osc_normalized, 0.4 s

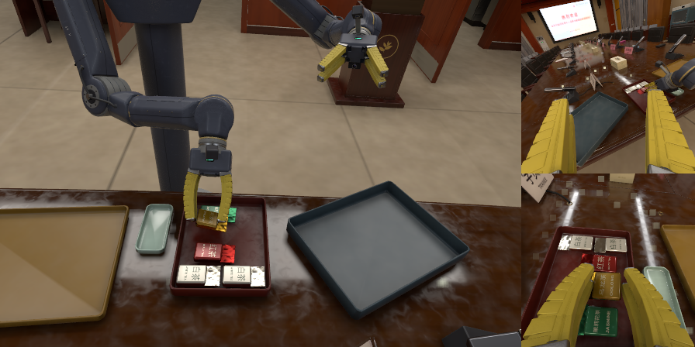R 706 93 846, 74 -16 -66, -21 -98 0, 47. L 528 449 1086, 87 -45 -20, -48 -87 -11, 110. Camera 1220 64 1426, -73 20 -65, 20 98 8

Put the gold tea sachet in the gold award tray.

[-0.011, -0.398, 0.087, -0.001, 0.008, 0.089, 0.20, 0.000, 0.000, 0.000, 0.000, 0.000, 0.000, -1.00]
